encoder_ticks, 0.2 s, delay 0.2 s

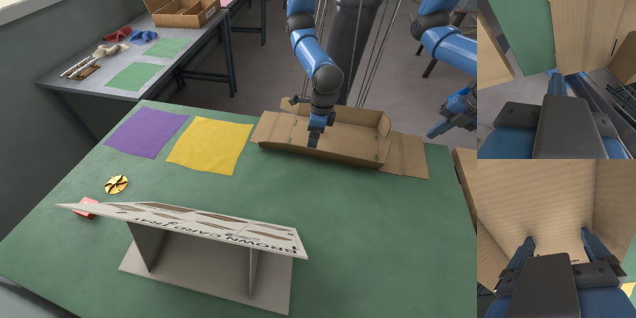R joints -22 6 87 0 -93 -65, 446 -67 15, 0 0 -100, 100 -5 0, 94. L joints 24 -5 102 14 -107 -42, 357 286 35, -8 -28 -96, -33 -90 29, 0. Torso joints 751. Base. Camera 1029 -94 578, -59 -27 -76, -32 94 -9
1797,2119,3036,2047,989,1307,94,2326,1989,3203,2204,831,1576,0,751,0,0,2048

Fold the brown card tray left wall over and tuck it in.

1797,2120,3032,2047,991,1308,94,2398,1987,3181,2251,837,1667,0,751,0,0,2048
